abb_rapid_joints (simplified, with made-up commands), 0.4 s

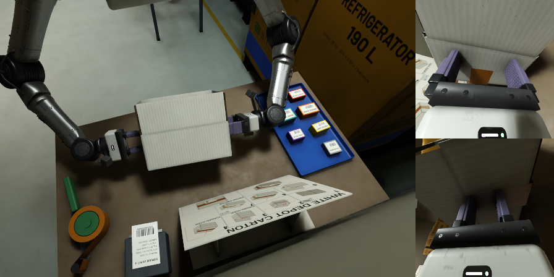R joints 9 43 -40 90 143 -56 113, 404 -176 134, 11 99 -1, 70 -9 -71, 40. L joints 25 36 -53 78 143 -65 25, 440 113 135, -11 -99 0, -70 7 -71, 90. Torso joints 480. Base. Camera 820 -102 808, -46 18 -87, 33 94 2
T_ROB_R: MoveAbsJ [9.5,43.4,-40.1,89.6,143.5,-56.3,113.1], v10, fine, tool0;
T_ROB_R: g_MoveTo 40.0;
T_ROB_L: MoveAbsJ [25.1,35.5,-52.9,78.2,142.8,-64.8,24.7], v10, fine, tool0;
T_ROB_L: g_MoveTo 89.9;
Set_torso [480.1];
Set_base [0.0,0.0,0.0];

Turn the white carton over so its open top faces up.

T_ROB_R: MoveAbsJ [9.3,42.3,-40.3,87.9,143.8,-57.2,129.6], v20, fine, tool0;
T_ROB_R: g_MoveTo 39.9;
T_ROB_L: MoveAbsJ [25.3,34.9,-53.9,76.6,142.7,-65.3,41.8], v30, fine, tool0;
T_ROB_L: g_MoveTo 89.7;
Set_base [0.1,-0.1,0.0];
